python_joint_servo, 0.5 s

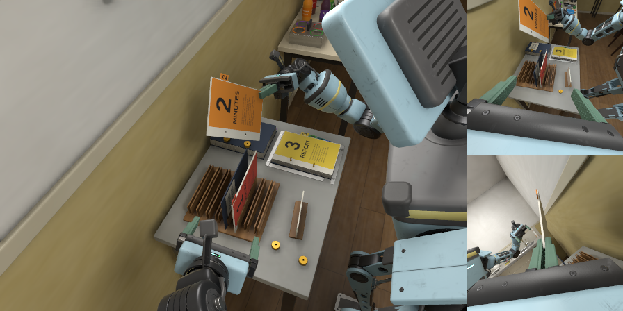R joints 43 29 5 103 -62 67 -33, 517 -226 289, 32 93 18, 88 -22 -42, 3. L joints 63 59 -10 115 -64 82 -46, 437 249 333, 16 -83 -54, -98 -6 -20, 110. Torso joints 435. Base. Camera 282 510 900, 28 -60 -75, -93 -36 -6
right.servo_j([0.745, 0.505, 0.087, 1.798, -1.081, 1.163, -0.579])
right.gripper.move(0.003)
left.servo_j([1.101, 1.038, -0.174, 2.011, -1.117, 1.436, -0.808])
left.gripper.move(0.110)
torso.move(0.435)
base.move(0.000, 0.000, 0.000)

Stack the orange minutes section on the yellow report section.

right.servo_j([0.108, 0.475, 0.421, 2.185, -1.058, 0.914, -0.274])
right.gripper.move(0.000)
left.servo_j([1.104, 1.038, -0.175, 2.011, -1.117, 1.437, -0.806])
